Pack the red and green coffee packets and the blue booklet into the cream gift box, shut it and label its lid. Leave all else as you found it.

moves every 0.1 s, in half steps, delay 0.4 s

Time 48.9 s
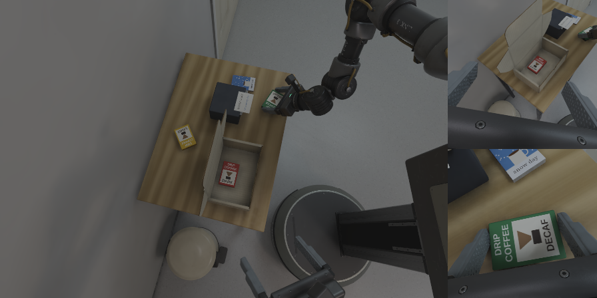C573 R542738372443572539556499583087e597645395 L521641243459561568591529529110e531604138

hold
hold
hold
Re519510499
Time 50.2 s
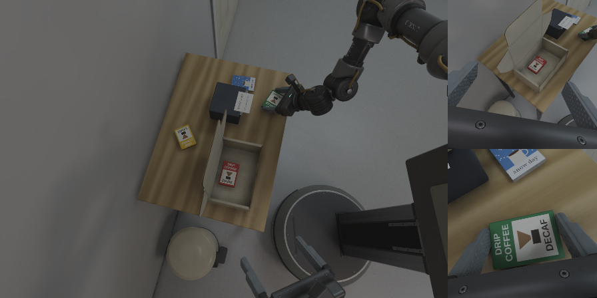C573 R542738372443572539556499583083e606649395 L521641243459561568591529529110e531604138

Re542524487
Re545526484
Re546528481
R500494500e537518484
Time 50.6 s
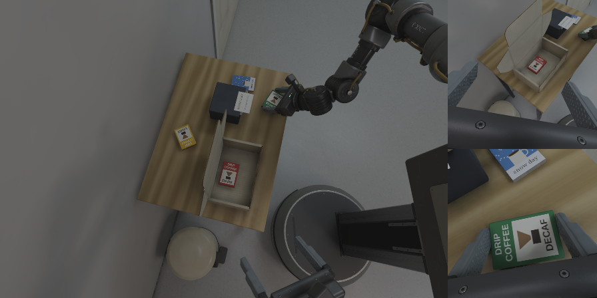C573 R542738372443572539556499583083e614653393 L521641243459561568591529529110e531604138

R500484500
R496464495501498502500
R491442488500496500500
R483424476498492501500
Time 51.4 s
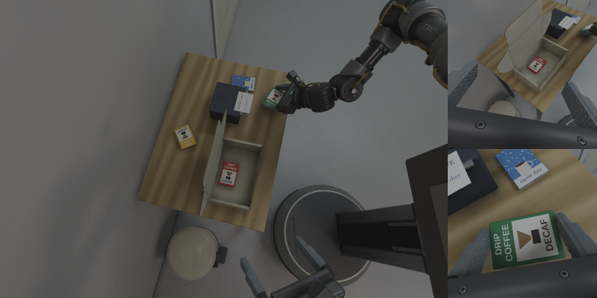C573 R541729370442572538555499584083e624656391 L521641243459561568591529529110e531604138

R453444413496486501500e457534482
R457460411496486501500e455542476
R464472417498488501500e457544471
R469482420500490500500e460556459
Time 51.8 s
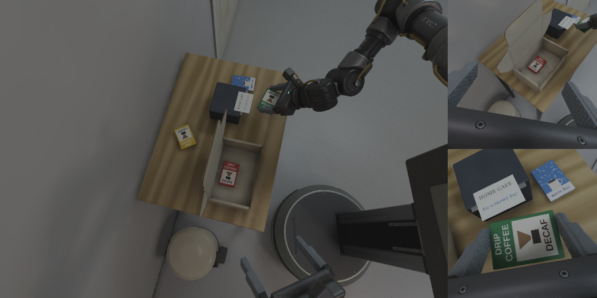C573 R533713359438572531547502588083e619651394 L521641243459561568591529529110e531604138

R468488412499490498500e452566445
R463494403499490498500e441572432
R456502397499490496500e433570422
R450508399501492496500e429564415
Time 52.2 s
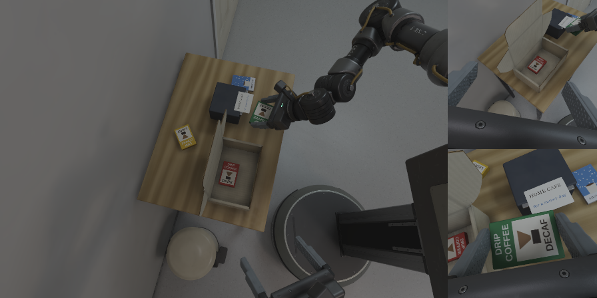C573 R525706342436572525539503592083e610659389 L521641243459561568591529529110e531604138

R447516402500492494500e430554413
R445520407501490496500e431542416
R446530417501490496500e440528428
R453540430501492496500
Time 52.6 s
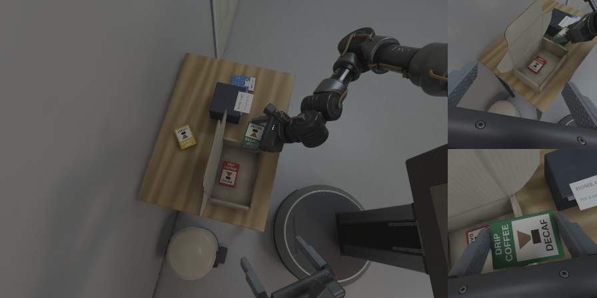C573 R517705323436574521533502594083e599673376 L521641243459561568591529529110e531604138

R467540450499494496500
R481532471499494498500
R491518488
hold
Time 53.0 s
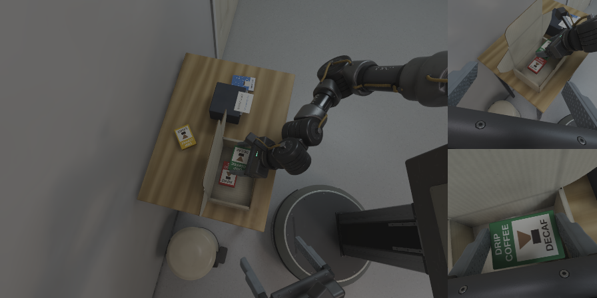C573 R506710305437576518528500596083e584681360 L521641243459561568591529529110e531604138

R500500500
hold
hold
R496514501
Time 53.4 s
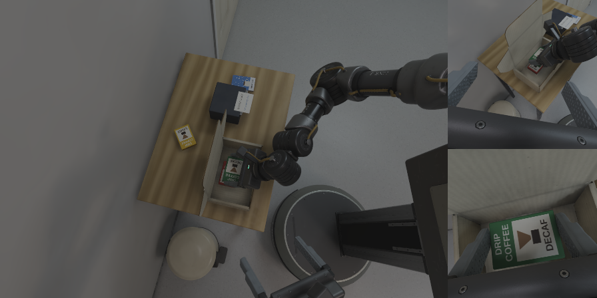C573 R502715300438577516525500597083e579682355 L521641243459561568591529529110e531604138

R492530503499500498500
R485552505
R481564505499500496500
R479564508
R484552504
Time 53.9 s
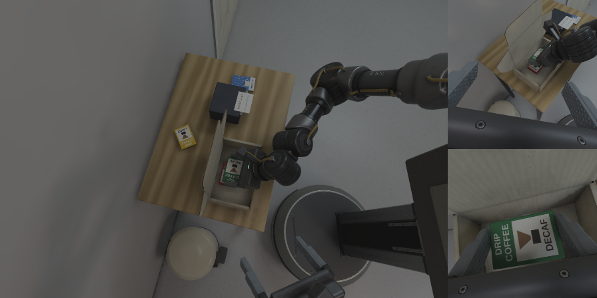C573 R501716299438577516525500597083e579682355 L521641243459561568591529529110e531604138

R490534502
R496518499500498500515
hold
R501502502
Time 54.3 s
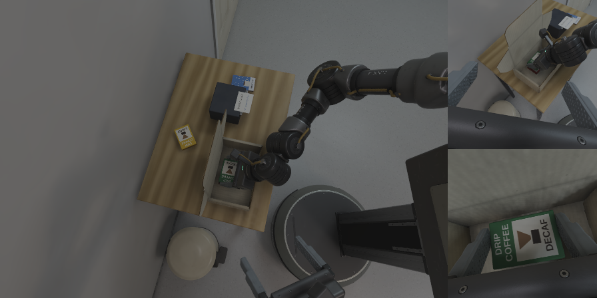C573 R498728301439578516525500597083e576680355 L521641243459561568591529529110e531604138

hold
hold
hold
R506488498
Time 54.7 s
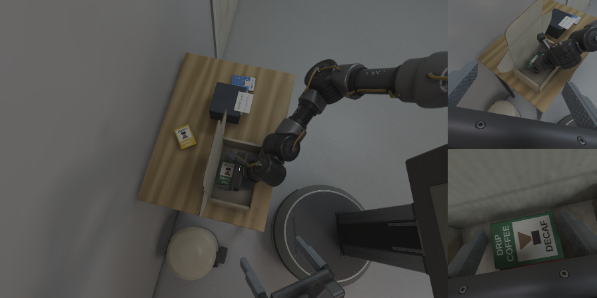C573 R496733301439578515524500597098e574679355 L521641243459561568591529529110e531604138

R509474497
R516452496
R522434496501500502474
R530422502
R536422512
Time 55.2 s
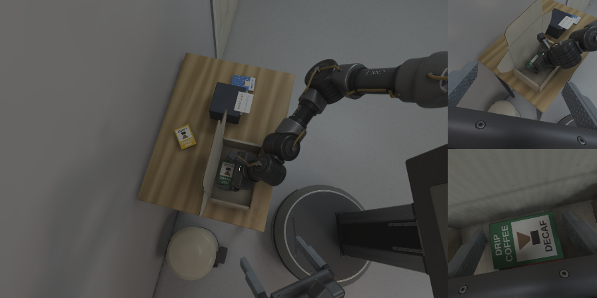C573 R497732301439578515524500597098e575679355 L521641243459561568591529529110e531604138

R546436534501500502500e562518513
R555454557501498504500e570502540
R562476576e580484567
R565494585501498502500
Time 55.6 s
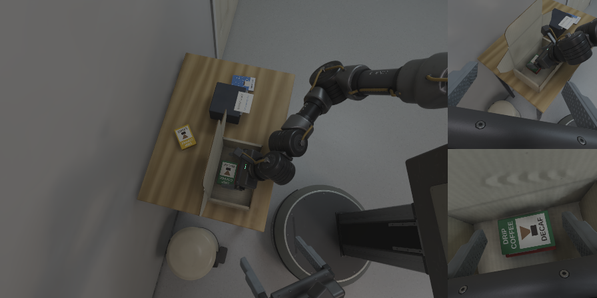C573 R501720301438577515524500597097e580682355 L521641243459561568591529529110e531604138

R565504591501498504500
R561510593501498504500e587438592
R553510593501496504500e589436580
R549514595e577422578
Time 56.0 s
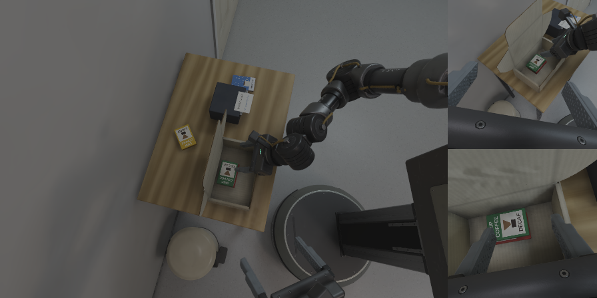C573 R511710310437576515523500597072e594684361 L521641243459561568591529529110e531604138

R541510600501498504500e552398585
R531512604501498504500e540390579
R520514608501496504500e529388568
R512514608e516392556
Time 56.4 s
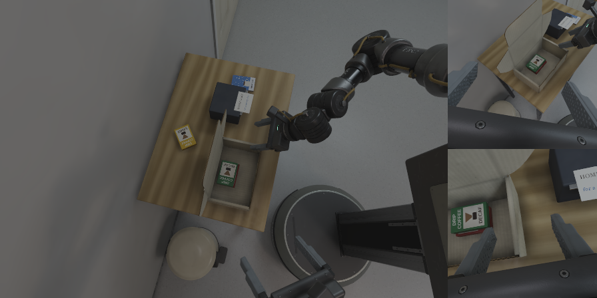C573 R524712328435575514521500598072e613674378 L521641243459561568591529529110e531604138

R506514609501498502500
R499516609501498502500
R491520605501498504500
R484528604501498504500
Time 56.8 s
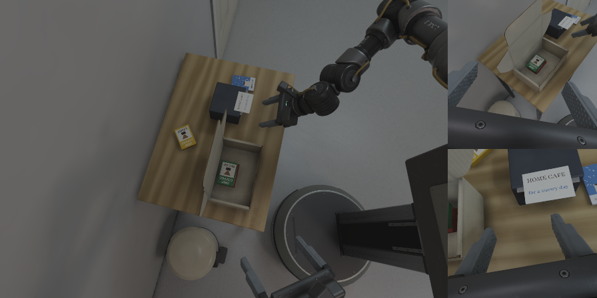C573 R531714349433573512519500598072e621652394 L521641244459561568591529529110e531604138

R480540592501498504500
R477546578501498502500
R481544552501498502500
R484534527
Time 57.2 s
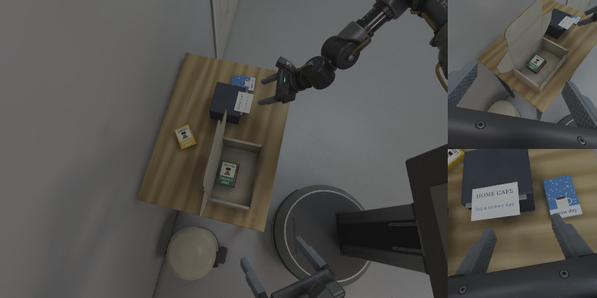C573 R530718371432572511517501599072e621634401 L521641243459561568591529529110e531604138

R491520512
hold
R500500500
hold
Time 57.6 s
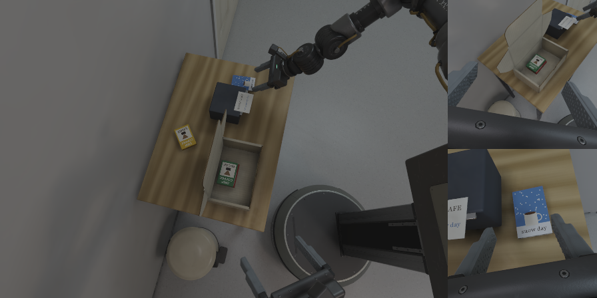C573 R526726387430571510515501599072e621637400 L521641244459561568591529529110e531604138

hold
R494510502500502500500
R489522504500504500500
R485534505502504499500
R483538506502504499500
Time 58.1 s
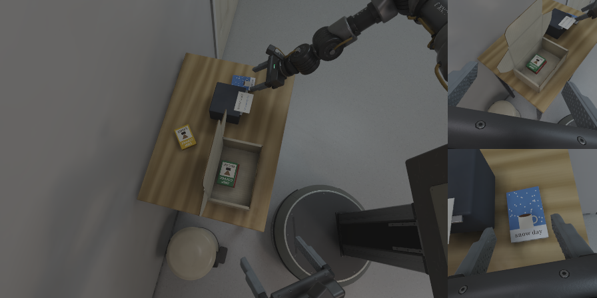C573 R525729388430570511515500599072e621640399 L521641243459561568591529529110e531604138

R487532505
R490522502
R496512499
hold
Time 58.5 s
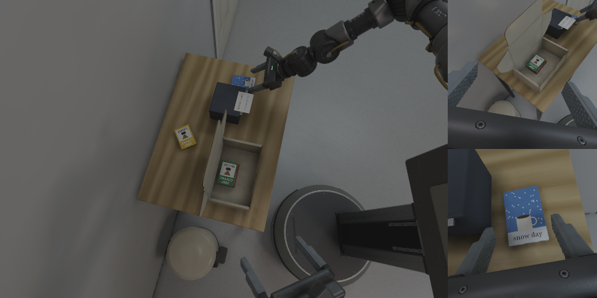C573 R523733389430570512517500599072e621645397 L521641243459561568591529529110e531604138

hold
R501498502500500500497
hold
R500500500
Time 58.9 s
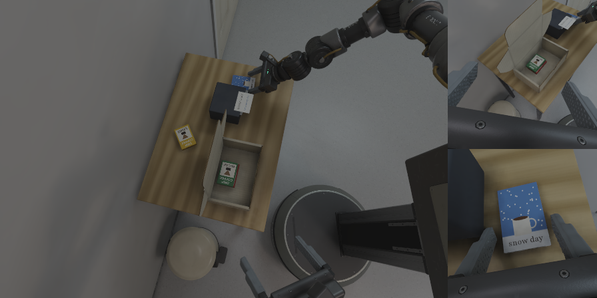C573 R521738390430571513518500598072e620651394 L521641243459561568591529529110e531604138

hold
R500500500500500500497
hold
R500498500500500500497
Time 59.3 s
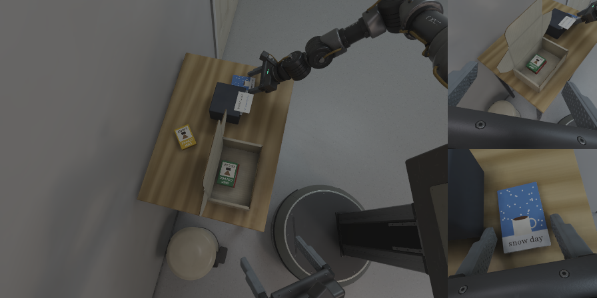C573 R521738390430571513518500598069e620651394 L521641243459561568591529529110e531604138

hold
R500500500500500500497
hold
R502500499500500500497
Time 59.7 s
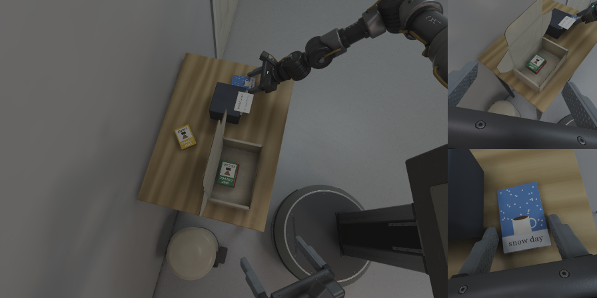C573 R521738390430571513518500598063e620651394 L521641243459561568591529529110e531604138

hold
R500500500500500500497
hold
hold
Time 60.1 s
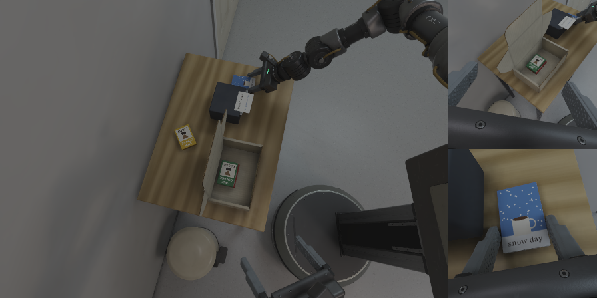C573 R521738390430571513518500598058e620651394 L521641243459561568591529529110e531604138

R500500500500500500496
R502500499500500500509
hold
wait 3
R500490500
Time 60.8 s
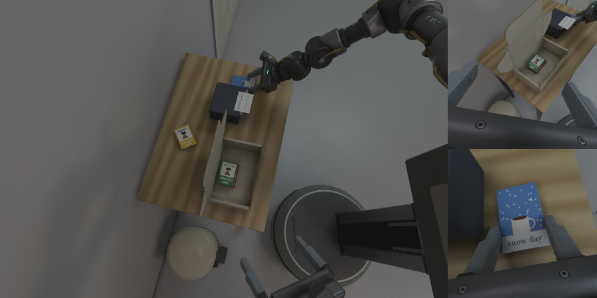C573 R521738390430571513518500598057e620651394 L521641243459561568591529529110e531604138

R498476501
R498452507498500501500
R501430515496498499500
R504412524493494498500
R506406528489488498500
R508408516482484498500
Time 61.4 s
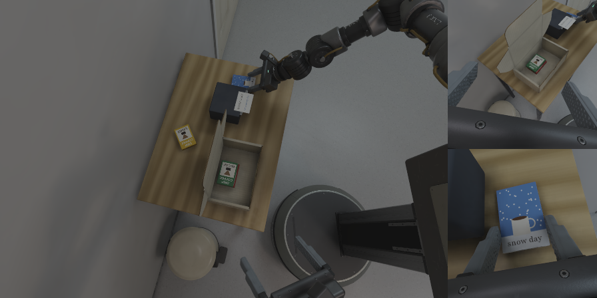C573 R521736390430571513518500598057e620649395 L521641244459561568591529529110e531604138

R509420490478480497500
R511444449475478496500
R514466416473476497500
R515488395475476496500
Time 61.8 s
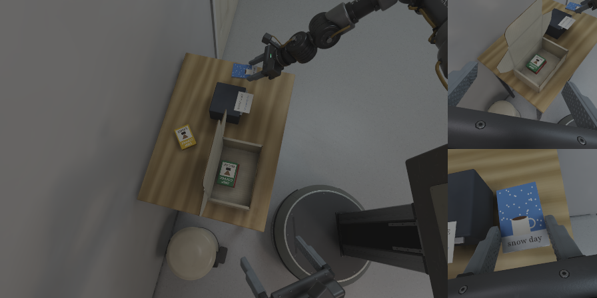C573 R522720394431572507515504599057e617629403 L521641244459561568591529529110e531604138

R511500385478478497500
R506506383482484498500
R503508386487490498500
R499508387
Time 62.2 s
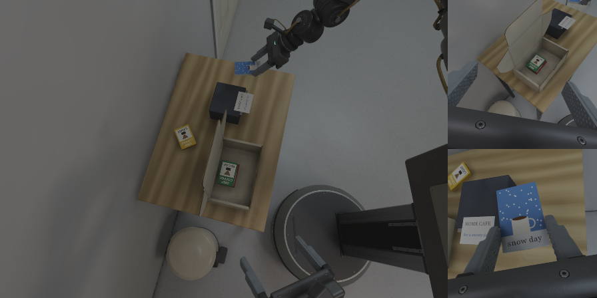C573 R524708386433573485500521598057e606605405 L521641243459561568591529529110e531604138

R496508389499500498500
R490508391506506500500
R486506392513512500500
R485504395517520500500
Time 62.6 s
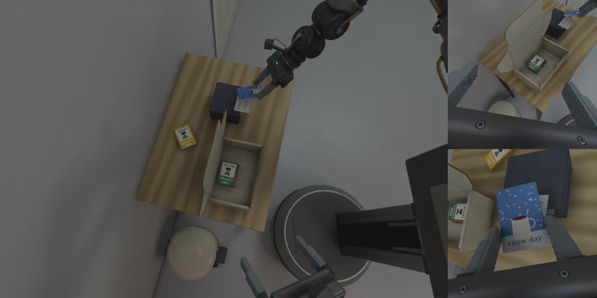C573 R526709363437571468490533594057e613617404 L521641244459561568591529529110e531604138

R482502398522524501500
R479502401524526502500
R477498406524524502500
R479498420520520501500e430592408
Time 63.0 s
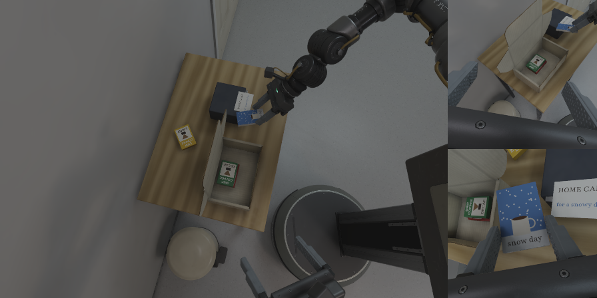C573 R524710341436572473493530595057e616642398 L521641243459561568591529529110e531604138

R484500438515514501500e411532447
R489504453513512500500e419514464
R486504456511512500500e434520452
R485516442508512499500e440538428
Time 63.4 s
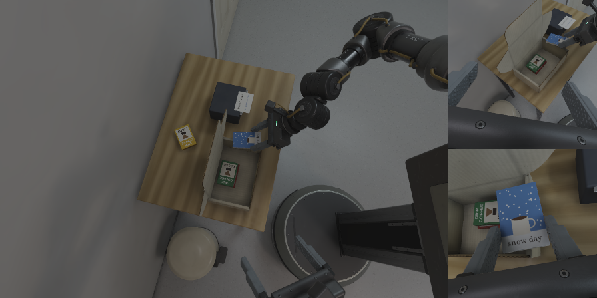C573 R520711320433574495509515598057e605669381 L521641244459561568591529529110e531604138

R480518428509510501500e429534417
R482522438509508501500e439524431
R487520458e460510455
R495514481502502499500e480502480
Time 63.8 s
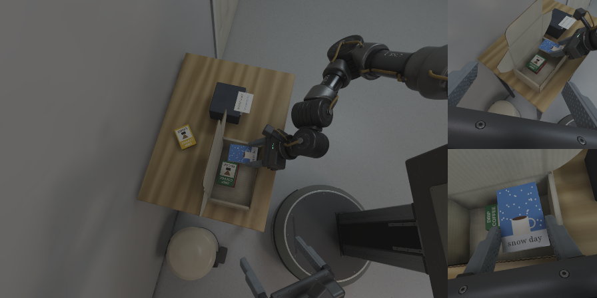C573 R517711309432573509518505598057e590675370 L521641243459561568591529529110e531604138

hold
hold
hold
hold
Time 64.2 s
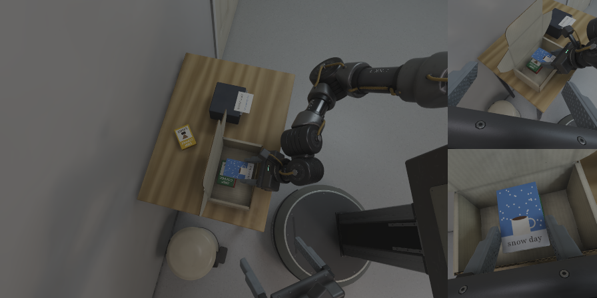C573 R513715297433572517524500597057e578680357 L521641243459561568591529529110e531604138

R496510499
R491522503
R483540506
R479554506
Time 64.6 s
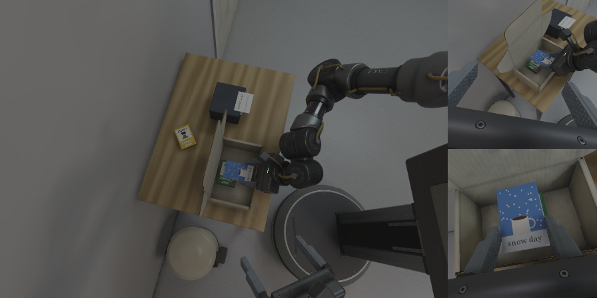C573 R513715296433572517524500597057e577680356 L521641244459561568591529529110e531604138

R479554506
R482546504
R491532503
R497518503499498498515
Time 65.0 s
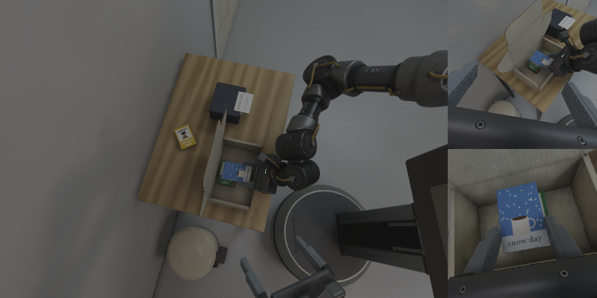C573 R512720297432572517524500597057e571676357 L521641243459561568591529529110e531604138

hold
R501502502500500500500
hold
hold
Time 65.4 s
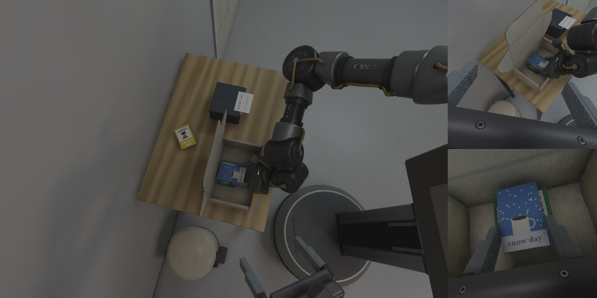C573 R508729298432572517525500597057e555663356 L521641243459561568591529529110e531604138

hold
R506486498
R511472496
R519450495
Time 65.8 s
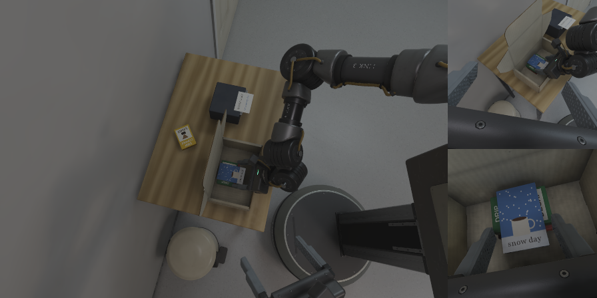C573 R508730298433572517524500597072e553661356 L521641244459561568591529529110e531604138

R525434493e608584505
R539422496e616580496
R551418499e601564486
R566426501
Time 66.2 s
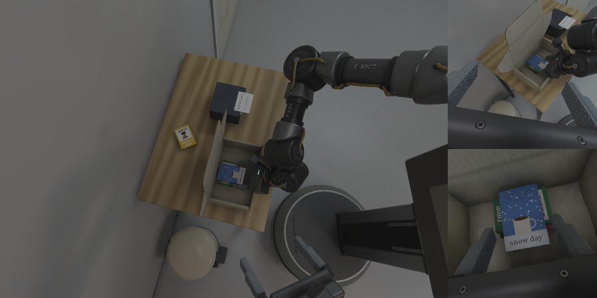C573 R509727298433572517524500597072e558666357 L521641243459561568591529529110e531604138

R577438502e569534490
R570456500e548522491
R553470500
R528482501
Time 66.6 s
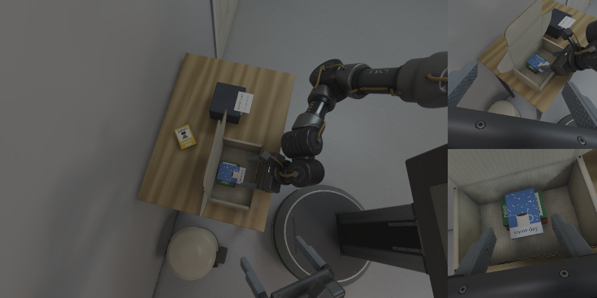C573 R516713297433573516524500597072e581682356 L521641244459561568591529529110e531604138

R511494500
hold
hold
hold
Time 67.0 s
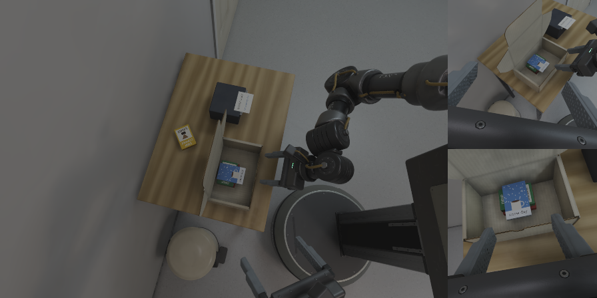C573 R529704297433572516524500597072e592687355 L521641243459561568591529529110e531604138

B498500497
B491500486
B480501468
L506498504 B470501450
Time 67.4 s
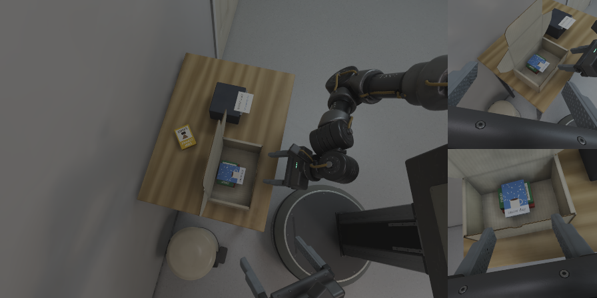C573 R531703297433572517524500597072e593687355 L521641243459561568591529529110e531604138

R510496504 B462502440
L511494506 B460502437
B462502440
B469502451
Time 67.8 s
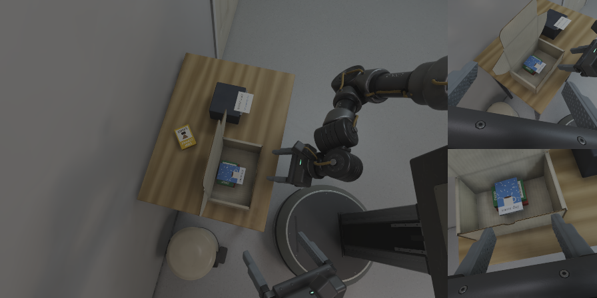C573 R536703301434572520528500596072e601687356 L524642248462561570593528525110e531604143

B479501467
L490504497 B491500486
R492502499 L490504497
hold
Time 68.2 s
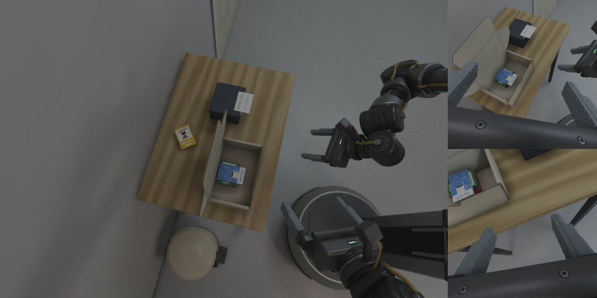C573 R566703317438572531545500589072e639687359 L545641268475561575595529508110e530604162

hold
hold
hold
R486498505500496500480 L490508497499498498460
